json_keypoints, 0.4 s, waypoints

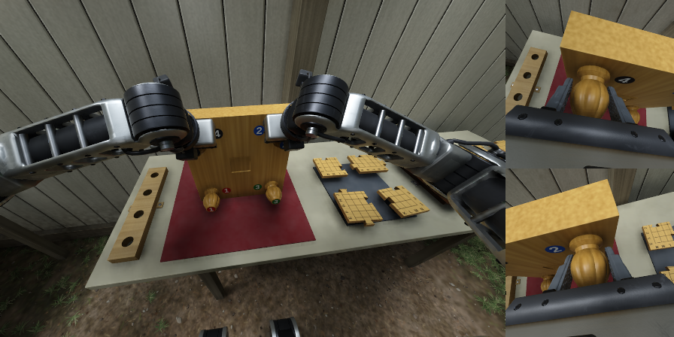R 487 -119 1025, 71 3 -70, 3 -100 -1, 52. L 479 91 1025, 71 3 -70, 3 -100 -1, 57. Base. Camera 122 -10 1267, 73 -8 -68, -11 -99 0
{"right": {"points": [402.0, -122.6, 1109.5, 486.2, -83.3, 1025.5, 488.6, -155.2, 1025.1]}, "left": {"points": [393.7, 87.7, 1109.7, 480.2, 52.4, 1025.1, 477.9, 129.6, 1025.7]}, "base": [0.0, 0.0, 0.000]}

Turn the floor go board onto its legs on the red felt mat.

{"right": {"points": [403.4, -121.9, 1106.8, 485.8, -56.0, 1021.9, 490.2, -181.8, 1021.8]}, "left": {"points": [393.8, 89.5, 1107.3, 480.5, 31.5, 1022.2, 476.6, 153.3, 1022.6]}, "base": [-0.1, 0.0, 0.000]}
